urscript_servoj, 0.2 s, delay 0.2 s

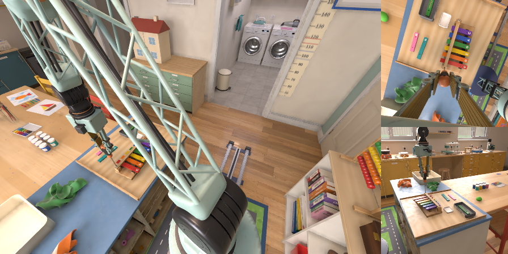R joints 11 33 123 0 23 -111, 643 -116 1009, 0 0 -100, -98 -19 0, 32. Torso joints 214. Camera 17 137 1648, 32 -65 -69, -90 -44 0
servoj([0.1865, 0.5804, 2.1514, -0.0052, 0.4061, -1.9458])
rq_move(208)
set_torso([0.214])

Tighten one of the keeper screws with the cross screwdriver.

servoj([0.1874, 0.5811, 2.1538, -0.0015, 0.4089, -1.2904])
rq_move(255)
